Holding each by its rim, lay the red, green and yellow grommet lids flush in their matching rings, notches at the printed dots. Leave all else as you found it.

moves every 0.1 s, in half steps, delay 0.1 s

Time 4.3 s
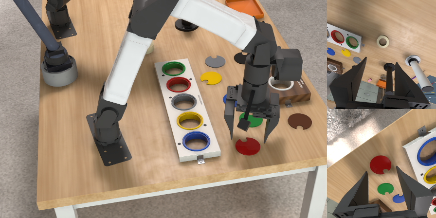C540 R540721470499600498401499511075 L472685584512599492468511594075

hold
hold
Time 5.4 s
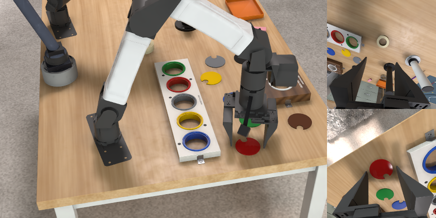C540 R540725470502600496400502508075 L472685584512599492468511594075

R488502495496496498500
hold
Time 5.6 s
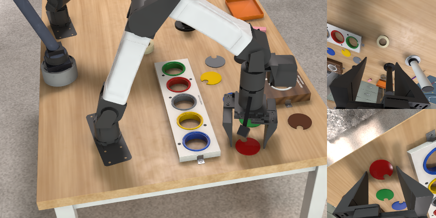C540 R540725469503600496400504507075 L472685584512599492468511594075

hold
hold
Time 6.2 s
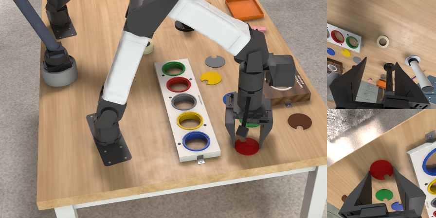C540 R540725469503600495400503507059 L472685584512599492468511594075

R492502495498498502490
R492502495498498502490
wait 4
R502484506500498498500
R509466515502500494500
R509444519
R502422524502506494500
R479416543500520496500
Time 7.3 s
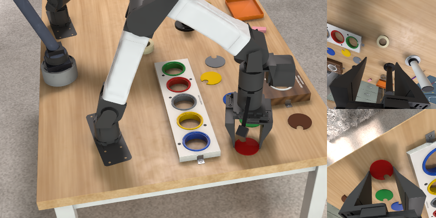C540 R539724470502600496400503507059 L472685584512599492468511594075

R449422569500540498500
R415444607500568496500
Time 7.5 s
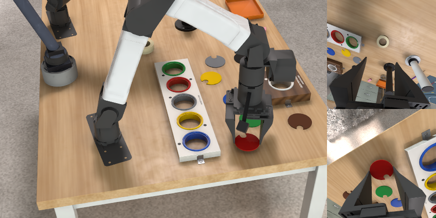C540 R540719472504600496400505508059 L472685584512599492468511594075

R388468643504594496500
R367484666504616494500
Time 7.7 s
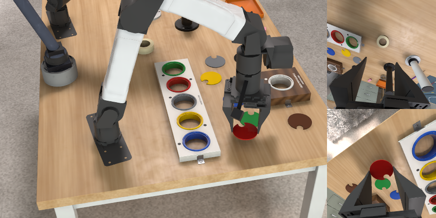C540 R537715479505600496402506517059 L472685584512599492468511594075

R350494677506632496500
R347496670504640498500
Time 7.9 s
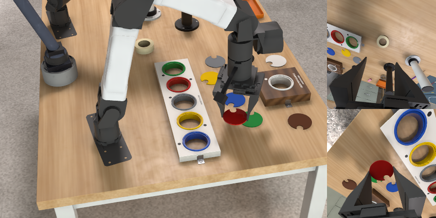C540 R526714494505600497409506540059 L472685584512599492468511594075

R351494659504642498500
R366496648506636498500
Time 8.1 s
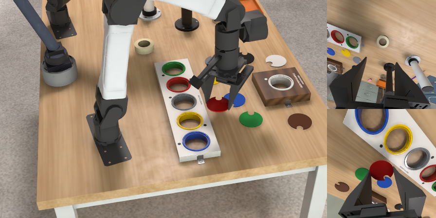C540 R517714506505600497421505561059 L472685584512599492468511594075

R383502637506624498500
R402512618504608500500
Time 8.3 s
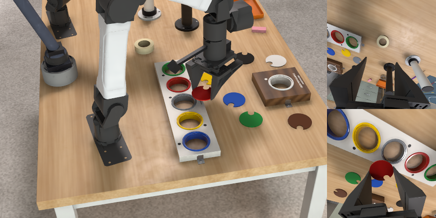C540 R511714513504600497434505575059 L472685584512599492468511594075

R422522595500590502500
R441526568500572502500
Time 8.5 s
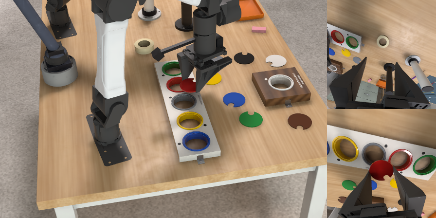C540 R504715521504600498451504587059 L472685584512599492468511594075

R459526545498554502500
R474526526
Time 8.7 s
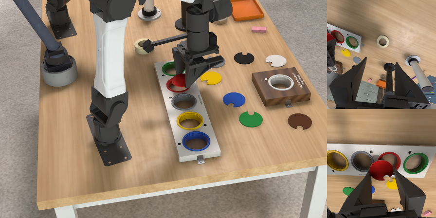C540 R500716527503600497466504594059 L472685584512599492468511594075

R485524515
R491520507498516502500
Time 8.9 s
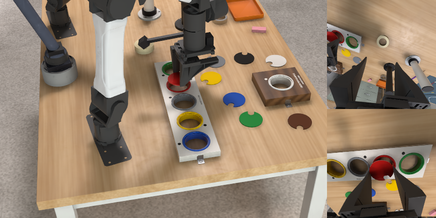C540 R498717528503600497473504596059 L472685584512599492468511594075

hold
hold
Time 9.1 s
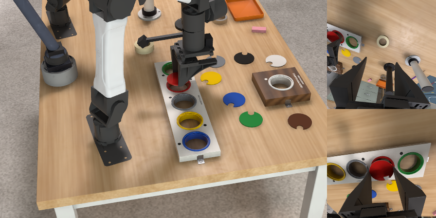C540 R498717528503600497475503597059 L472685584512599492468511594075

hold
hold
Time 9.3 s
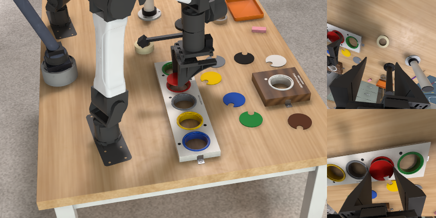C540 R498717528503600497476503597059 L472685584512599492467511594075

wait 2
R498514502500500500500
R502516504502500498500
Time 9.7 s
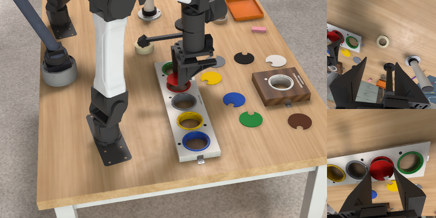C540 R498717528503600497476503597059 L472685584512599492467511594075

R504520506502500496500
R506522506504500496500
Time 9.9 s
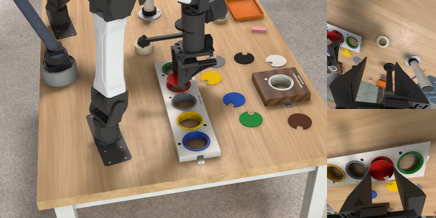C540 R498718529503600497476503597059 L472685584512599492467511594075

hold
R504520504
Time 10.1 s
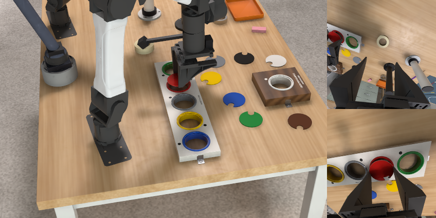C540 R499718529504600498476503597059 L472685584512599492467511594075

hold
R500516502
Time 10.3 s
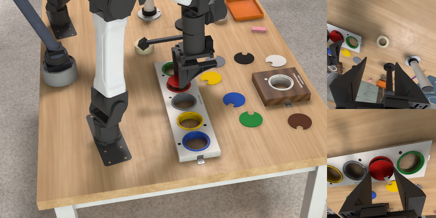C540 R499719529505600499476502597059 L472685584512599492467511594075

R496516498
R492516495498500502500
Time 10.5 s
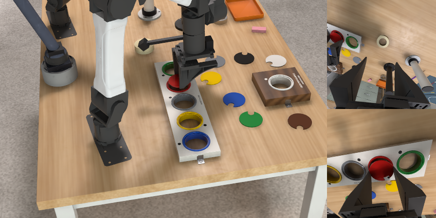C540 R499719529505600499476502597059 L472685584512599492467511594075

R487518489496500504500
R485518487496500506500
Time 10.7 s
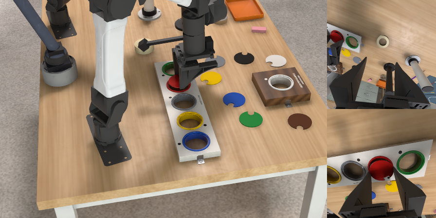C540 R499720529505600499476502597059 L472685584512599492467511594075

R485518487
hold
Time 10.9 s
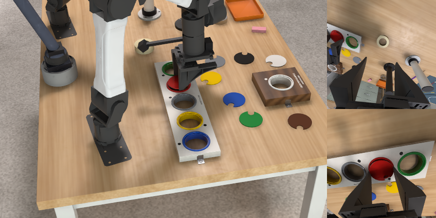C540 R499720529505600499476502597059 L472685584512599492467511594075

hold
hold
hold
R500500500500500500500
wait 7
R500500500500500500516
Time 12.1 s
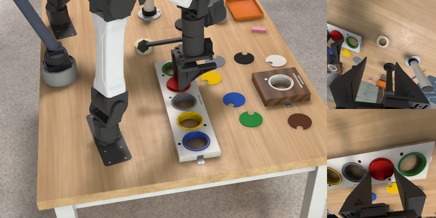C540 R499720529504600499477502597063 L472685584512599492467511594075

hold
hold
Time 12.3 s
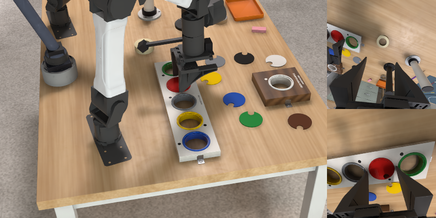C540 R499720529504600499477502597075 L472685584512599492467511594075

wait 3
R508490499500500498500
R514478495500502496500
R521468489500510494500
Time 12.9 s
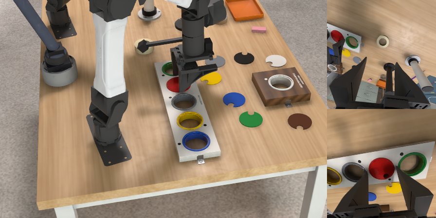C540 R499720528504600499477502597075 L472685584512599492467511594075

R531460484502520494500
R554462465502548498500
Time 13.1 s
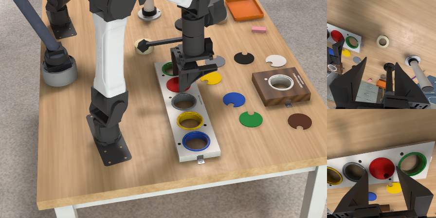C540 R500719528504600498478503598075 L472685584512599492467511594075

R580468445502578502500
R608476419504614504500
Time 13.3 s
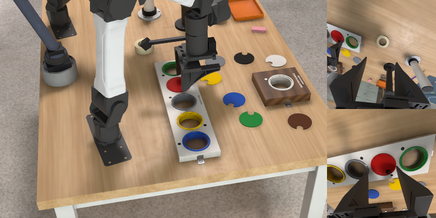C540 R504717525505600498489502599075 L472685584512599492467511594075

R629486400504642504500
R642498387503660508500
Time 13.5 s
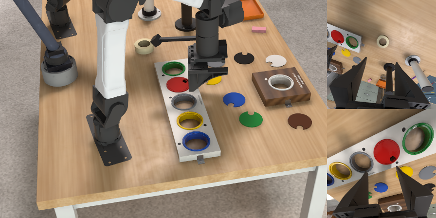C540 R512715519505600499515501599075 L472685584512599492467511594075

R646506383503666508500
R641510393504662506500
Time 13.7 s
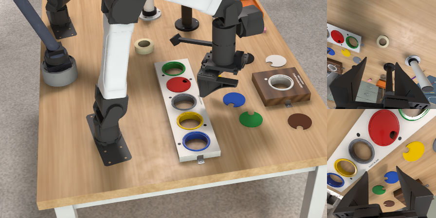C540 R522716510503600497548501588075 L472685584512599492467511594075

R632514406506650504500
R617524423506628502500
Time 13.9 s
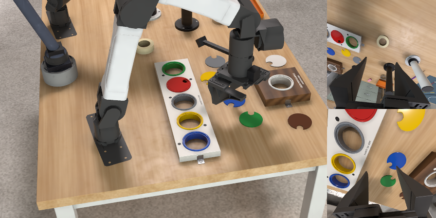C540 R532716502503600497574500567075 L472685584512599492467511594075

R596536440506608500500
R563546460504582504500
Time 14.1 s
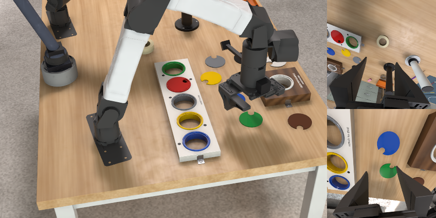C540 R539718497502600497589499546075 L472685584512599492467511594075

R532552476503560508500
R517544489
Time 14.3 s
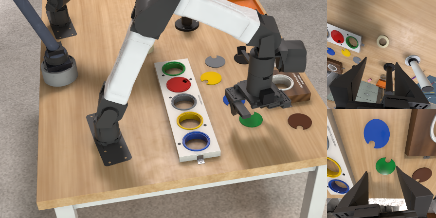C540 R542721494499600497596502529075 L472685584512599492467511594075

R512534497
hold
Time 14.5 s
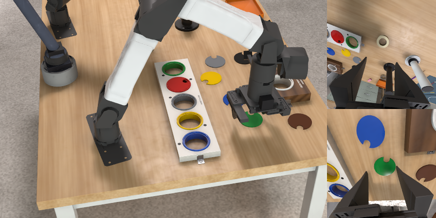C540 R543723494498600497597502525075 L472685584512599492467511594075

hold
hold
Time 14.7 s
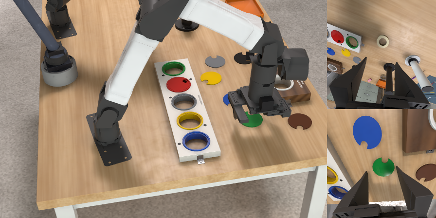C540 R543723494499600497597501523075 L472685584512599492467511594075

hold
hold
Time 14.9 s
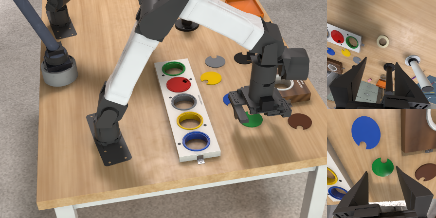C540 R544723494500600497597501523075 L472685584512599492467511594075

hold
R502516502502500500500
R506516506504494496500
R508520507504492494500
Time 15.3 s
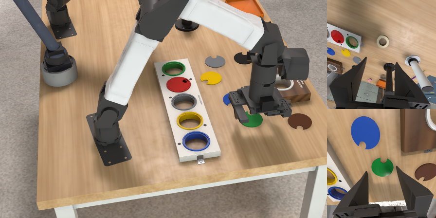C540 R544723494501600498597500523075 L472685584512599492467511594075

R506524506504492494500
R502524504
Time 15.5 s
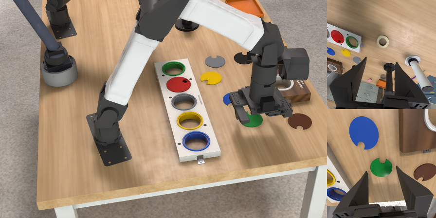C540 R545724494502600498597499524075 L472685584512599492467511594075

R498524504
R492522503502496500500
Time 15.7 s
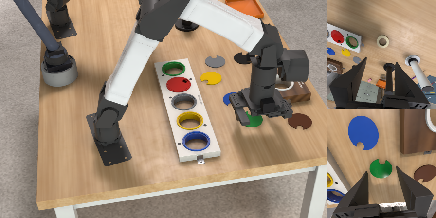C540 R545725494503600498597498525075 L472685584512599492467511594075

R488522503502498502500
R486520503502498504500
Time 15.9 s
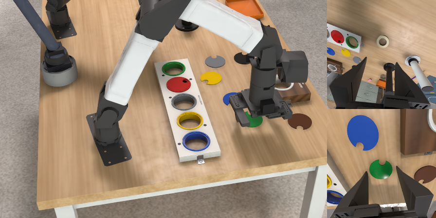C540 R544726494503600498597498525075 L472685584512599492467511594075

hold
R490514501502498504460
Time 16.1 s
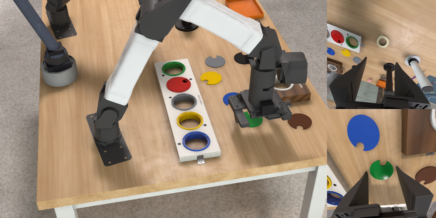C540 R544726494503600498597498525075 L472685584512599492467511594075

R490514501502498504460
R490514501502498504460
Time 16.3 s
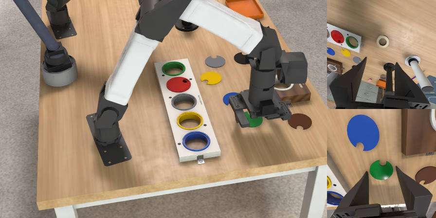C540 R545726494503600499597497525059 L472685584512599492467511594075

R486514501502498504490
R486514501502498504490
R486514501502498504490
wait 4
R500490506500498500500
R511466509498498496500
R511442511498494494500
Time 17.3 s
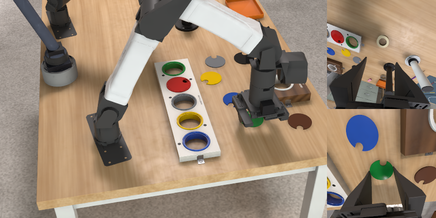C540 R545726495503600499597497526059 L472685584512599492467511594075

R505420514496486494500
R494408528496468494500
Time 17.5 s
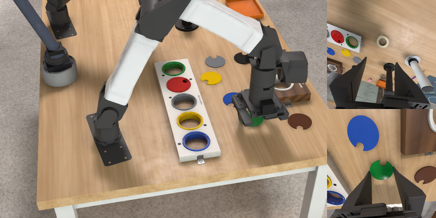C540 R546722496504600498596497527059 L472685584512599492467511594075

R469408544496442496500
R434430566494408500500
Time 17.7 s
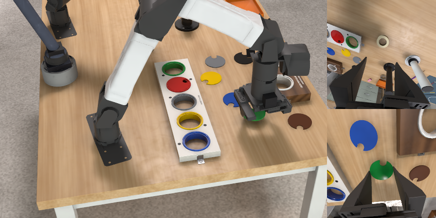C540 R545719497505600498595496532059 L472685584512599492467511594075

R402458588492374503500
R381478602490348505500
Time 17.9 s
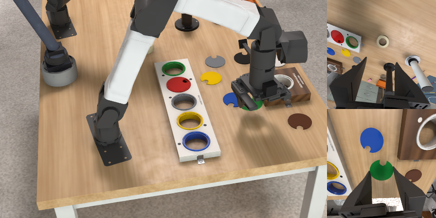C540 R542714503506600499587495550059 L472685584512599492467511594075

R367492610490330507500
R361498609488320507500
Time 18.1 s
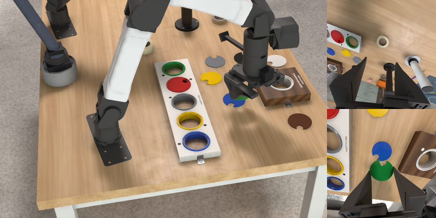C540 R534714511506600499566497575059 L472685584512599492467511594075

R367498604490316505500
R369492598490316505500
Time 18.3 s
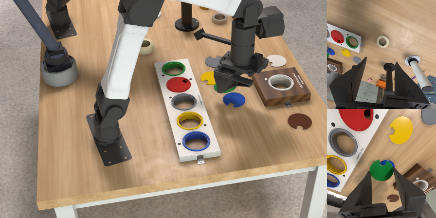C540 R522715522504600498523501597059 L472685584512599492467511594075

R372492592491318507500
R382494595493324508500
